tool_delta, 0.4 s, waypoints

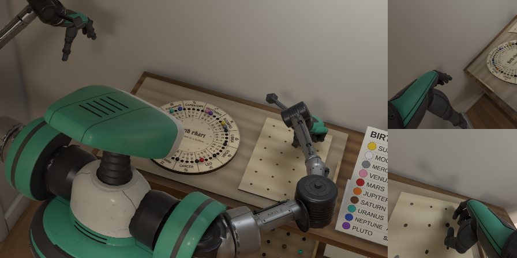R 400 1378 1291, -1 100 0, 74 1 67, 11, tips 18 28 106, 18 65 108, 6 43 74, -10 40 66, -22 39 60. L -262 1128 1394, -1 100 0, -53 0 -85, 96, tips 15 12 123, 21 -106 124, 4 -106 125, -13 -107 122, -28 -104 102. Base. Camera 1414, 4 72 69, 100 -5 0

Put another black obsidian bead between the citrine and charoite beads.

R501502515499500499501t500500500i500500500m501500500r500500500l500500500 L500500500 B500500500
